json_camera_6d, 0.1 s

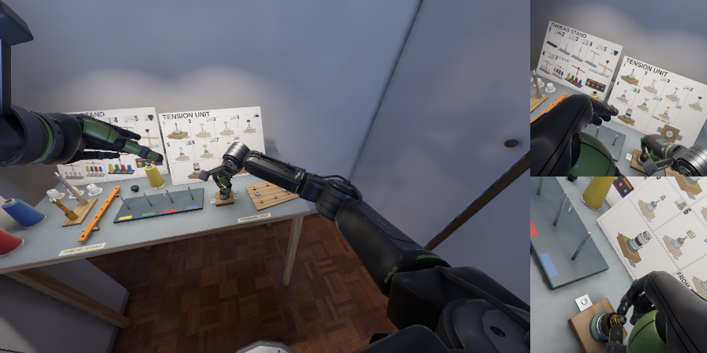R -161 52 683, 1 78 63, -68 -45 57, 5, tips 17 32 107, 19 60 107, 7 44 68, -10 42 60, -22 41 55. L -236 -57 343, 52 17 84, 74 39 -54, 96, tips 15 12 123, 21 -106 124, 4 -106 125, -13 -107 122, -28 -104 102. Camera 522, 0 -77 -63
{"right": {"position": [-0.161, 0.052, 0.683], "rotation": [-0.729, 0.439, -0.526, -0.685, -0.454, 0.570], "gripper": 0.005, "thumb": [0.017, 0.032, 0.107], "index": [0.019, 0.060, 0.107], "middle": [0.007, 0.044, 0.068], "ring": [-0.010, 0.042, 0.060], "little": [-0.022, 0.041, 0.055]}, "left": {"position": [-0.236, -0.057, 0.343], "rotation": [0.421, -0.904, -0.073, 0.743, 0.390, -0.544], "gripper": 0.096, "thumb": [0.015, 0.012, 0.123], "index": [0.021, -0.106, 0.124], "middle": [0.004, -0.106, 0.125], "ring": [-0.013, -0.107, 0.122], "little": [-0.028, -0.104, 0.102]}}

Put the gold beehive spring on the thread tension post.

{"right": {"position": [-0.161, 0.054, 0.686], "rotation": [-0.729, 0.439, -0.526, -0.685, -0.454, 0.570], "gripper": 0.001, "thumb": [0.018, 0.035, 0.105], "index": [0.019, 0.056, 0.106], "middle": [0.007, 0.044, 0.068], "ring": [-0.010, 0.042, 0.060], "little": [-0.021, 0.040, 0.055]}, "left": {"position": [-0.236, -0.057, 0.342], "rotation": [0.422, -0.904, -0.073, 0.743, 0.391, -0.543], "gripper": 0.096, "thumb": [0.015, 0.012, 0.123], "index": [0.021, -0.106, 0.124], "middle": [0.004, -0.106, 0.125], "ring": [-0.013, -0.107, 0.122], "little": [-0.028, -0.104, 0.102]}}
